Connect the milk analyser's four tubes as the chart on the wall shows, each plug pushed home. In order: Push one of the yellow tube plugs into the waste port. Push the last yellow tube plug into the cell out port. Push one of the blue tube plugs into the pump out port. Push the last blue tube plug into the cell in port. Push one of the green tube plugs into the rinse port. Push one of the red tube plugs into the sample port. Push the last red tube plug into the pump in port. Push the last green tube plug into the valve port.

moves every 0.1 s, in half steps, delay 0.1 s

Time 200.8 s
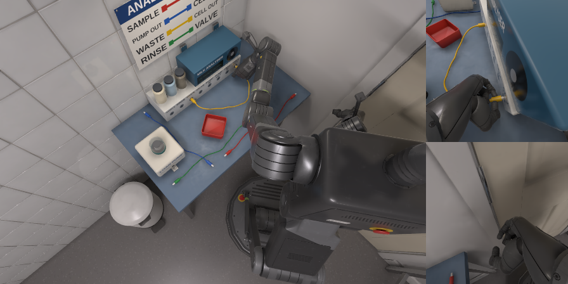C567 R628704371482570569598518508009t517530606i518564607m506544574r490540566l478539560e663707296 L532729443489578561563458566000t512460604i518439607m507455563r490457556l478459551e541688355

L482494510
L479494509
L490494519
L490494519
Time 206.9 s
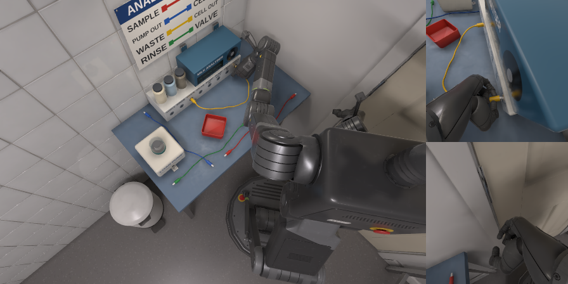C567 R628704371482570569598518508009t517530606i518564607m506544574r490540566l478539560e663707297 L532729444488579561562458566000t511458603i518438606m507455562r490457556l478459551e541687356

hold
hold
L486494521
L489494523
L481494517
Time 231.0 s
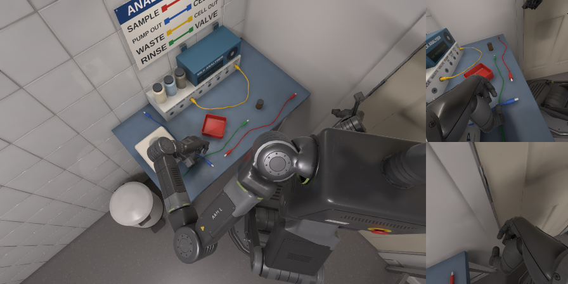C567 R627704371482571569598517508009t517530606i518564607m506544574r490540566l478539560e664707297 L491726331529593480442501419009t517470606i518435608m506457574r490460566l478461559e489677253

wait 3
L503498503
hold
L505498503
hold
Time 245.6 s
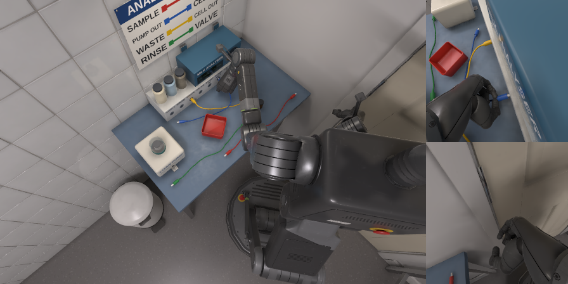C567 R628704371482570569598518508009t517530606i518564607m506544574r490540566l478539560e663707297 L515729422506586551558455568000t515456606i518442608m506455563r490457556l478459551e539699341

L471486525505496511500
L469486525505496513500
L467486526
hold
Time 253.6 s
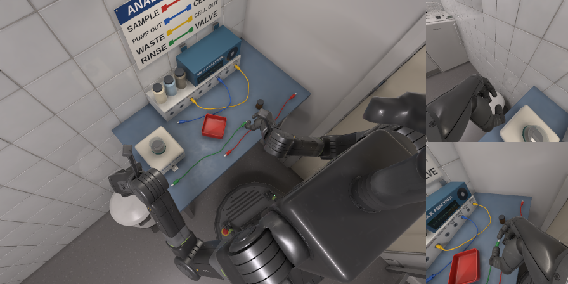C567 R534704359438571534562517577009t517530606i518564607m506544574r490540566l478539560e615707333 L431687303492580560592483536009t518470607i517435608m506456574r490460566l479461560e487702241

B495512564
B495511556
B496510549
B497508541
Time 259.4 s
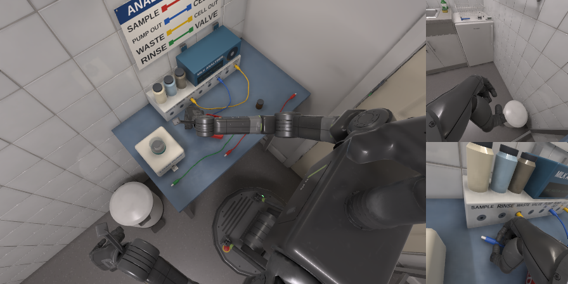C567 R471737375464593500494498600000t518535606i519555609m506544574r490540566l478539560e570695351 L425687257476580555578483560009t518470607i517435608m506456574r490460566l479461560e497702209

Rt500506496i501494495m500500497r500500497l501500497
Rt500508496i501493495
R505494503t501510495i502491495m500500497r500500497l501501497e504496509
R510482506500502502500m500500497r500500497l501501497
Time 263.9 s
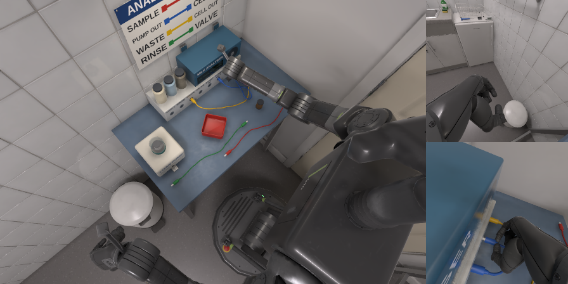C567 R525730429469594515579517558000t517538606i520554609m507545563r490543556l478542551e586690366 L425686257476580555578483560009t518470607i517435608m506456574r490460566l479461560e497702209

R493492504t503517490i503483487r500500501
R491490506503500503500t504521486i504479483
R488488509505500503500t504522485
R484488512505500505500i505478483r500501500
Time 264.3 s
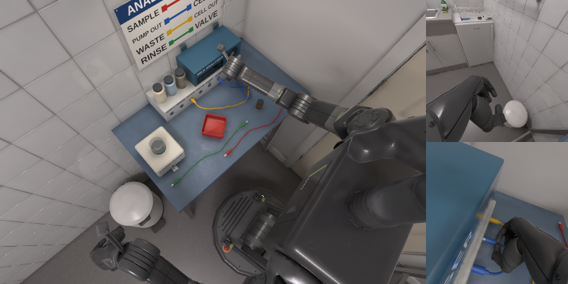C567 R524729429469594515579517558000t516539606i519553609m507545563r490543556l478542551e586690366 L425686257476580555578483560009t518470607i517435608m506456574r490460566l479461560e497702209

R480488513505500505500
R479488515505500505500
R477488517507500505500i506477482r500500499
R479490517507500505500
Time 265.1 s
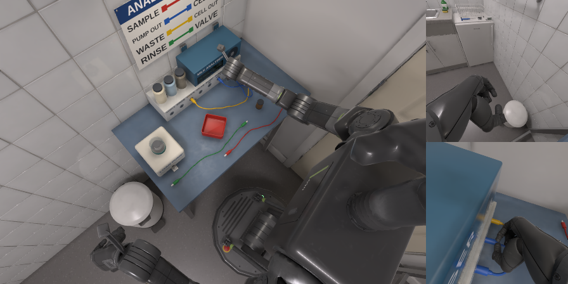C567 R523729430467592520580516558000t516539606i519554609m507545563r490543556l478542551e585690365 L426686256475580555578483560009t518470607i517435608m506456574r490460566l479461560e497702209

hold
R486490511
R493492506e510498506
R498494500
R503496497
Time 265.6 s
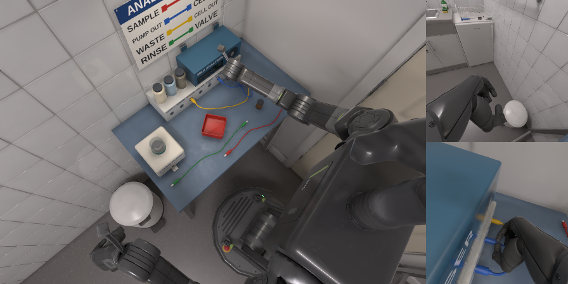C567 R523729430466592520580517558000t516539606i519554609m507545563r490543556l478542551e586690365 L425686257475580555578483560009t518470607i517435608m506456574r490460566l479461560e496702209

R503496495
hold
hold
R502496498500500502500
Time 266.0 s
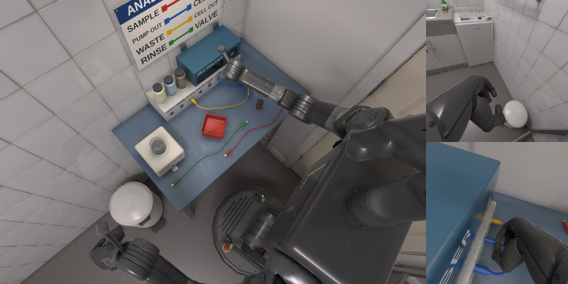C567 R523729430465591521579517559000t516539606i519553609m507545563r490543556l478542551e587691365 L425687257476580555578483560009t518470607i517435608m506456574r490460566l479461560e496702209

Rt504515489i504484487m500500502r500499502l500499501
R502496500t502503497i501497495m500500505r500499503l501499503
R502494498t501494501i499507498m500498508r500498508l501498507
R504482489502498502500t501493501i499509499m500499509r500499505l501499505
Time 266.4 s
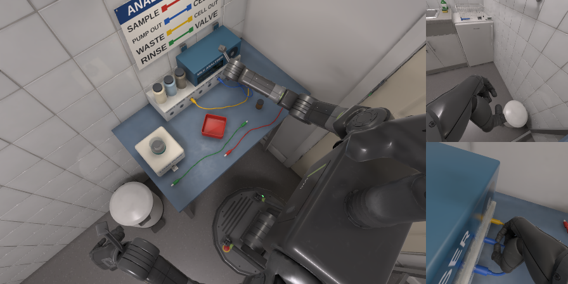C567 R523729430465591521579517558000t517538606i519554608m507544566r490542558l478541553e587691365 L425687257476580555578483560009t518470607i517435608m506456574r490460566l479461560e496702209

R505472476505494505500t501492501i499509500
R495462450508484507500t500496500i499504501m500500502r500500502l500500502
R483460424510476508500t500499500m499500502
R470464404510468506500t500501500r500500502l500500502e534518480
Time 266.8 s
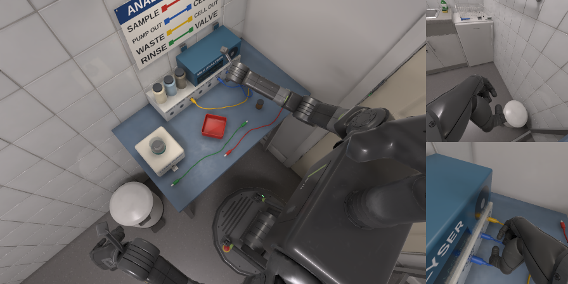C567 R523723424460589521575517564008t518531607i518563608m507543573r490541563l478540558e591692364 L425687257476580555578483560009t518470607i517435608m506456574r490460566l479461560e497702209

R464472395509464504500i500499500r500500502e526516480
R460480392506462501500e516514482
R456486393506462501500r500499501l501499501e506514480
R456490393506462499500e500512482
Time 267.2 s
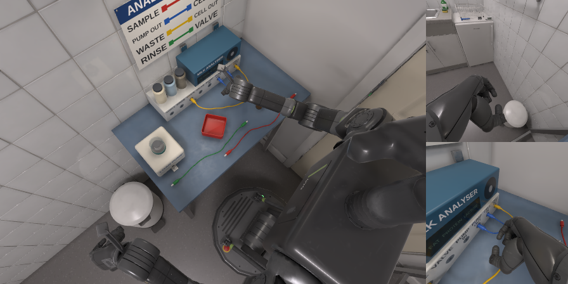C567 R515718403454587516557515581007t518532607i518563608m506543574r490541566l478540559e597696360 L425687257476580555578483560009t518470607i517435608m506456574r490460566l479461560e497702209

R454492394506462499500e496512480
R454496394506460499500e490512482
R452498394506460499500e485512481
R452498394506462499500e481510480
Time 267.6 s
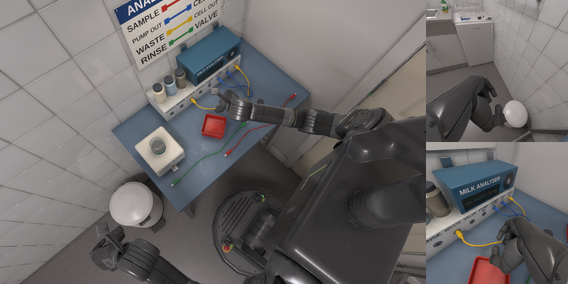C567 R506717382452587508534510594006t518532607i518563608m506543574r490540566l479539560e596698356 L425687257476580555578483560009t518470607i517435608m506456574r490460566l479461560e497702209

R452498394506462499500e477508480
R452500394506462501500e475508481
R452502394506460501500e471510480
R450502394506460501500e469508478
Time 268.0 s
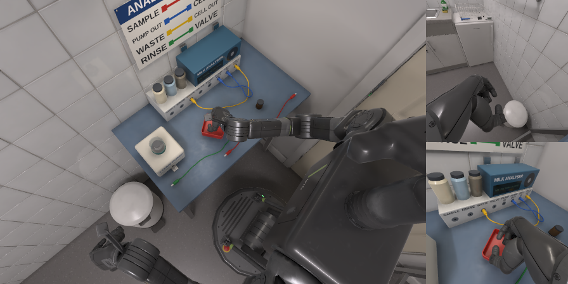C567 R496717361451587499509506599006t518532607i518563608m506543574r490540566l479539560e591700352 L425687257476580555578483560009t518470607i517435608m506456574r490460566l479461560e497701209

R452504396506460499500e465506479
R452506396506462501500e464504477
R452508396506462501500e462504476
R452508394506462501500e461502474
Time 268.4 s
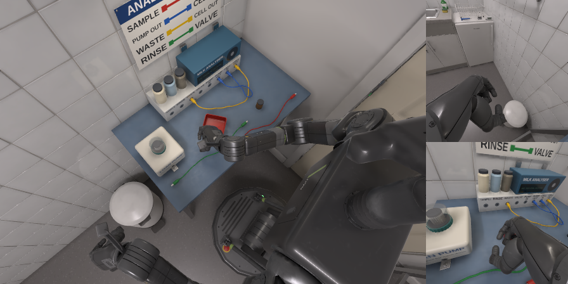C567 R487719340453588491483501598006t518532607i518563608m506543574r490540566l479539560e585701348 L425687257476580555578483560009t518470607i517435608m506456574r490460566l479461560e497702209

R452512396506462501500e459500474
R452518396506462501500e461500472
R453524402506462501500e461500472
R465530426504472499500e472500477
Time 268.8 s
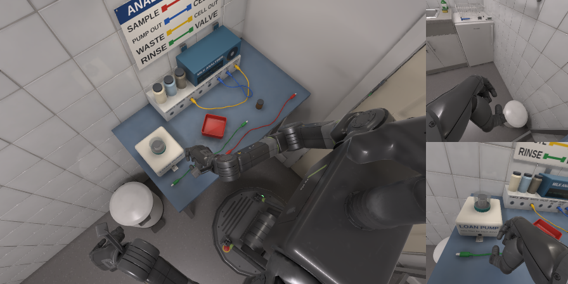C567 R477722319456588484458496591006t518532607i518563608m506543574r490540566l479539560e576701343 L425687257476580555578483560009t518470607i517435608m506456574r490460566l479461560e497701209

R479530453502482500500
R492520481
R499508494500496500500
hold
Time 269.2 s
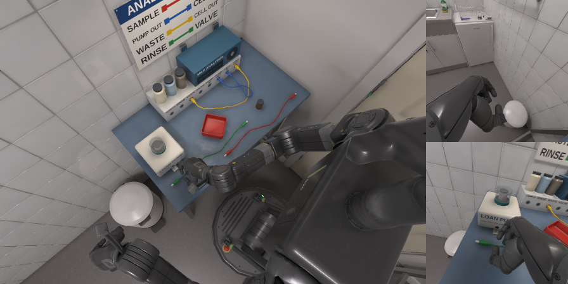C567 R473727310459589481448495585006t518532607i518563608m506543574r490540566l479539560e572701339 L425687257476580555578483560009t518470607i517435608m506456574r490460566l479461560e497702209

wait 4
R501498504
hold
hold
hold
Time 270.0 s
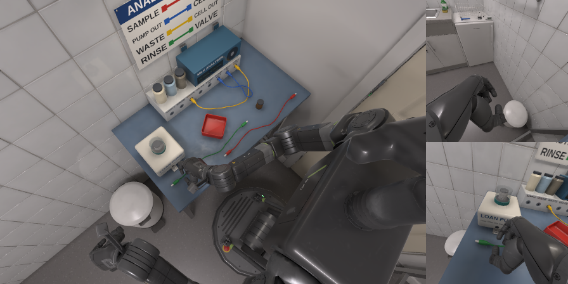C567 R473727310459589480448495585006t518532607i518563608m506543574r490540566l479539560e572701339 L425687257476580555578483560009t518470607i517435608m506456574r490460566l479461560e497702209

R490510502500500498500
R480524500501498496500
R473542498501496496500
R472548496501496496500
R481542498
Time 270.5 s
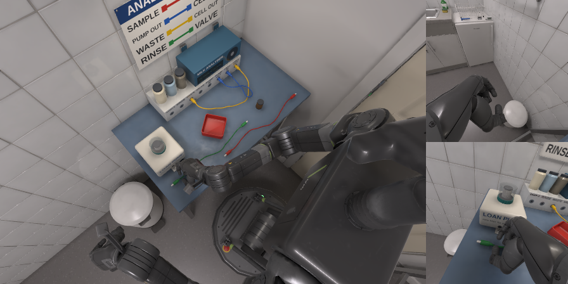C567 R470731310461590480447496585006t518532607i518563608m506543574r490540566l479539560e570701338 L425687257476580555578483560009t518470607i517435608m506456574r490460566l479461560e497702209

R491528498
hold
R502504502
hold
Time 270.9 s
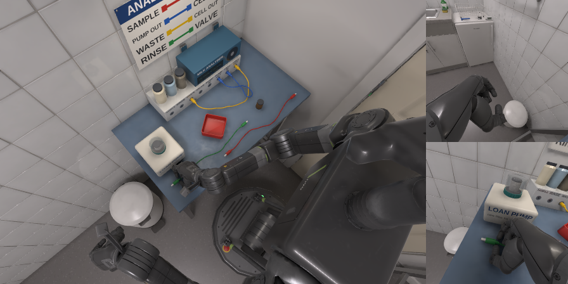C567 R467737309462590480446496584006t518533606i518563608m506543574r490540566l479539560e569701336 L425687257476580555578483560009t518470607i517435608m506456574r490460566l479461560e497702209

Rt499499501
R500502502
Rt499503501i500495500
Rt500504501i501495500
Rt500504501i501495500
Ri501495500
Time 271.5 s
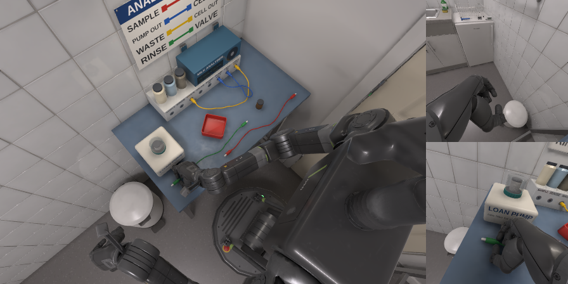C567 R467737309462590480446496584002t518535606i518559608m506543574r490540566l479539560e569701336 L425687257476580555578483560009t518470607i517435608m506456574r490460566l479461560e497702209

Ri500495500
Rt499498499i500498498
R503496503t500502497i501495496m500500498r500500498l500501498
R504484501t500507495i502492494m501500497r500500497l501500497e495496507
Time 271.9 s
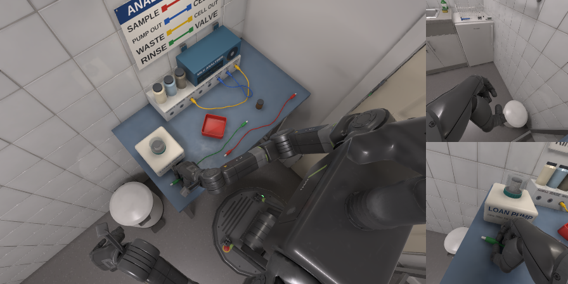C567 R467737309462590480446496584000t518536606i518556609m506543574r490540566l479539560e569701336 L425687257476580555578483560009t518470607i517435608m506456574r490460566l479461560e497702209

R504456501t500507496i501494496e490492510
R506424501t500504498i500495498m500500497r500500497l501500497e485490514
R509400504498500500500t500503500i500497500m500500497r500500497e483486516
R512388510498498498500t500503499m500500497l500500497e480484521
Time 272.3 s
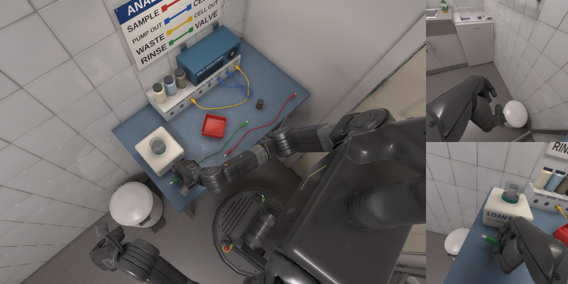C567 R468730309462590480446496584000t518536605i519554606m507543571r490540563l479539557e567700337 L425687257476580555578483560009t518470607i517435608m506456574r490460566l479461560e497702209

R516386527496496499500t500505498i501495498m500500497r500500497l500500498e484480528
R521396547494496499500t500507497i501494497m500500497l500500498e493480541
R524414570490496500500t501508496i502493496m500500497r500501497l500501498e510480553
R527442592487498499500t501509496i502492496m500500497e528482561
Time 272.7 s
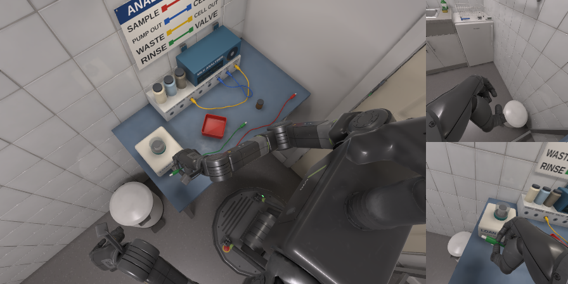C567 R471709314463590477445498583000t518536606i519554607m507543567r490540559l479539554e565697343 L425687257476580555578483560009t518470607i517435608m506456574r490460566l479461560e497702209

R526464609485508499500t501508496i501493496m500500497e540486559
R525480613487520499500t501504498i499496498m500501498r500501498l500501499e537490545
R520490606487532499500e529496528
R515498593490538500500m500501499r499501499l500501499
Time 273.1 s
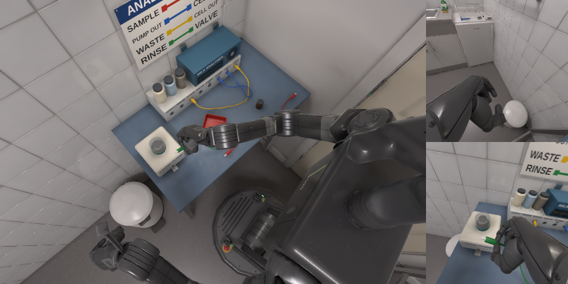C567 R475700333462588471449506586000t517537606i519553607m507544564r490541557l479540552e571694354 L425687257476580555578483560009t518470607i517435608m506456574r490460566l479461560e497702209

R512502579492540500500m500501499r499502499l500501499
R510504572494540499500
R510506563494542499500
R508506556494542499500
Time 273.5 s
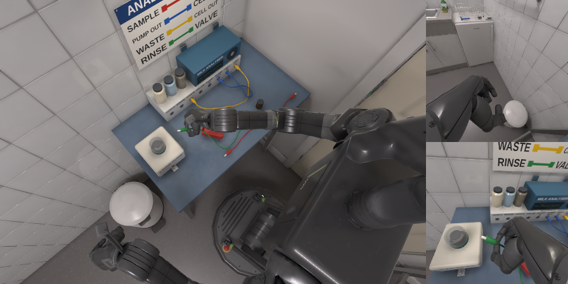C567 R477700350455586476472512595000t517536606i519553607m507545563r490543556l478542551e574694355 L425687257476580555578483560009t518470607i517435608m506456574r490460566l479461560e497702209

R509506549496542499500
R508506543496540501500e486500493
R509506539496542501500
R507506533496542501500
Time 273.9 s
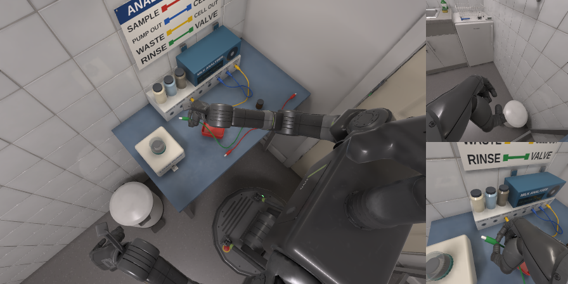C567 R479702360450586486500516599000t517536606i519553607m507545563r490543556l478542551e572694353 L425687257476580555578483560009t518470607i517435608m506456574r490460566l479461560e497702209

R507506529498542500500
R506508527498540500500
R507508523498540500500
R507510521498542500500
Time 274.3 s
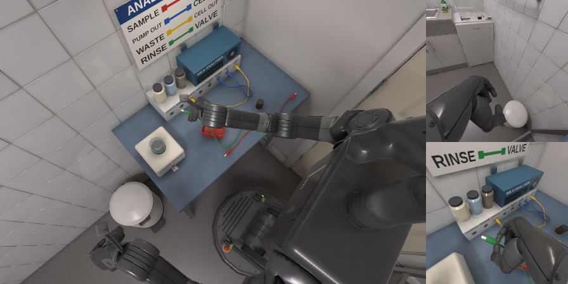C567 R480704367448585499527518595000t517536606i519553607m507545563r490543556l478542551e568695350 L425687257476580555578483560009t518470607i517435608m506456574r490460566l479461560e496702209

R504516520498542500500
R502526520498542498500e473494481
R501540522495540495500
R497556525492540493500
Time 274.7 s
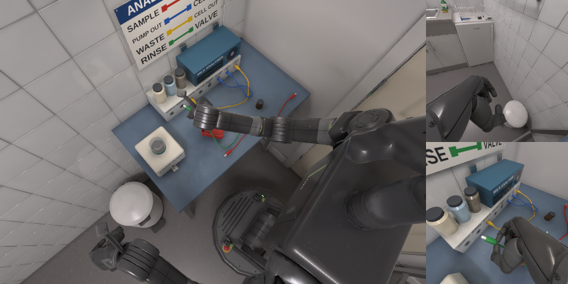C567 R480707371449585512552520583000t517536606i519553607m507545563r490543556l478542551e563694345 L425687257476580555578483560009t518470607i517435608m506456574r490460566l479461560e496702209

R493572524490536492500
R491584525490530490500e467486483
R490578521490522492500t501506498i501495498e474482502
R493560514492514493500t501507497i501494497e482482510
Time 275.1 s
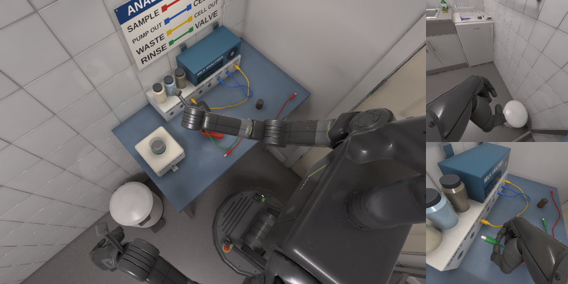C567 R479721376458589518571520567000t517536606i519553607m507545563r490543556l478542551e556692341 L425687257476580555578483560009t518470607i517435608m506456574r490460566l479461560e497702209

R498534509495506497500t501508497i501493496
Rt501509496i501492495
Rt501506498i501495497
Rt501504498i501495498
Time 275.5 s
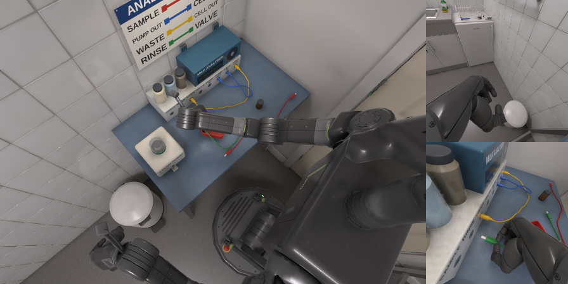C567 R478729378462591517576521561000t517537606i519553608m507545563r490543556l478542551e554690343 L425687257476580555578483560009t518470607i517435608m506456574r490460566l479461560e497702209

hold
hold
Rt501505498
R500500502
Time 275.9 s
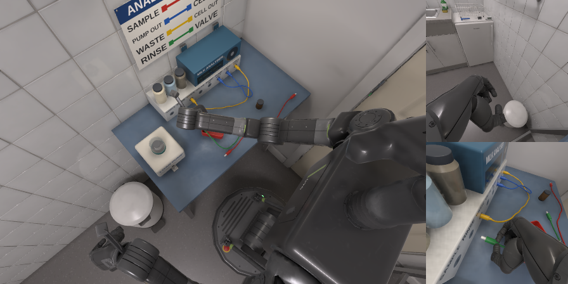C567 R478729378461591517576521561000t517536606i519553608m507545563r490543556l478542551e554690343 L425687257476580555578483560009t518470607i517435608m506456574r490460566l479461560e497702209

R495500507498502498500
R490500512495502497500e480478513
R485500516493504495500e473468518
R487502515492502493500e475468518
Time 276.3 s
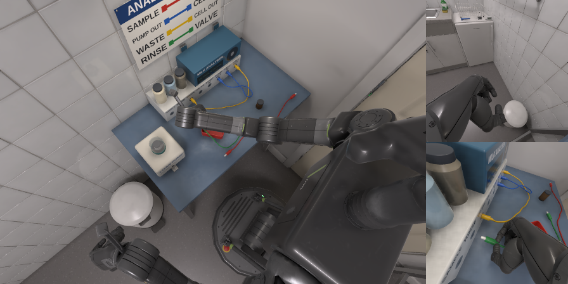C567 R477730379463591516577521560000t517536606i519553608m507545563r490543556l478542551e552688343 L425687257476580555578483560009t518470607i517435608m506456574r490460566l479461560e497702209

R490502512495502495500e480476513
R494500510e486482511
R494498510498502500500e490484512
R496498509
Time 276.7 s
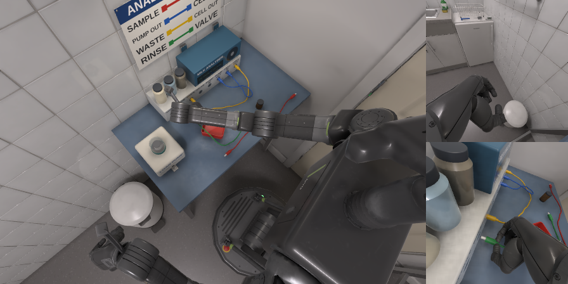C567 R474730381466593514578520559000t517536606i519553608m507545563r490543556l478542551e548683346 L425687257476580555578483560009t518470607i517435608m506456574r490460566l479461560e497702209

R496496509
R495496507
R493492508
R495490507t502506497i501494496
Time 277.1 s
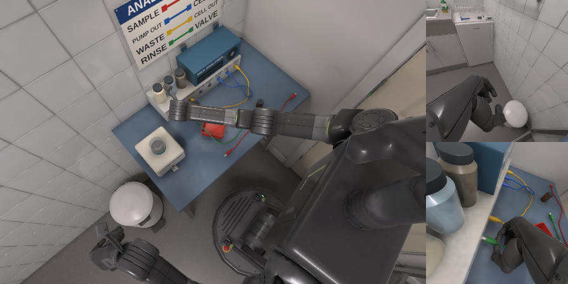C567 R473730382466593513579521558000t516536606i519554608m507545563r490543556l478542551e547681347 L425687257476580555578483560009t518470607i517435608m506456574r490460566l479461560e497702209

Rt502507497i501493496
Rt503509496i502492495
Ri502491495
Rt503510495i502490494
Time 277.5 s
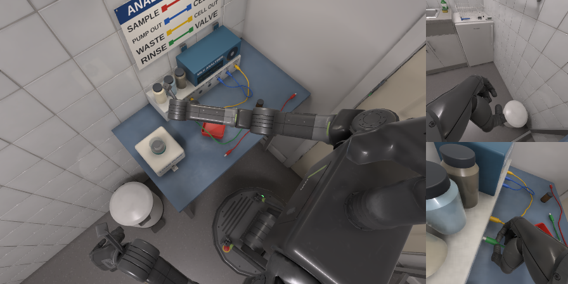C567 R473730383466593513579521558000t516537606i519554608m507545563r490543556l478542551e546681347 L425687257476580555578483560009t518470607i517435608m506456574r490460566l479461560e497702209

Rt503510494
Ri500489493
Rt503510495
R497494505t503512493i502487492
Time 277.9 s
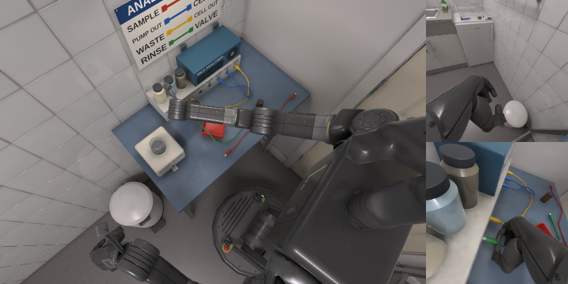C567 R473730383466593513579521558000t516538606i519554608m507545563r490543556l478542551e546681347 L425687257476580555578483560009t518470607i517435608m506456574r490460566l479461560e497702209

R494492510502500502500t504519488i503481486m500500501r500500501l500500501
R492490512503500503500t505522486i504479484
R489488513505500503500t505521486
R484488512505500505500r500500499l501500500e493486508
